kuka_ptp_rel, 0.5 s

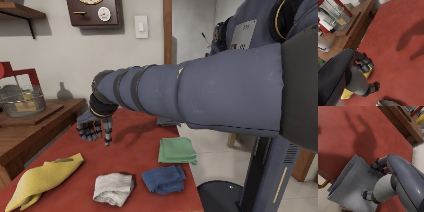R joints -6 47 -32 137 10 -72 44, 358 -189 842, 0 0 -100, 98 18 0, 44, tips 15 17 124, 21 76 125, 4 76 125, -13 77 122, -28 79 110. L joints 64 46 -79 94 68 -42 6, 594 147 907, 6 -6 -100, -74 67 -8, 38, tips 15 -22 124, 21 -75 126, 4 -75 125, -12 -73 122, -28 -76 109. Torso joints 734. Base. Camera 417 548 1161, -1 -94 -35, -100 2 -3

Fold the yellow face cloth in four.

R: PTP_REL {A1 2.45, A2 0.36, A3 1.23, A4 2.47, A5 3.15, A6 -3.85, A7 -0.39}
R: GRIP(43.7)
R: SET_middle({middle_x 0.0, middle_y -0.1, middle_z 1.0})
L: PTP_REL {A1 2.63, A2 -9.89, A3 -0.31, A4 -12.30, A5 -7.93, A6 -3.32, A7 12.44}
L: GRIP(28.3)
L: SET_thumb({thumb_x 0.2, thumb_y -1.5, thumb_z 0.4})
L: SET_index({index_x 0.0, index_y 3.3, index_z 0.1})
L: SET_middle({middle_x 0.1, middle_y 3.5, middle_z -0.1})
L: SET_ring({ring_x 0.0, ring_y 6.2, ring_z -0.8})
L: SET_little({little_x -0.1, little_y 6.3, little_z 0.0})
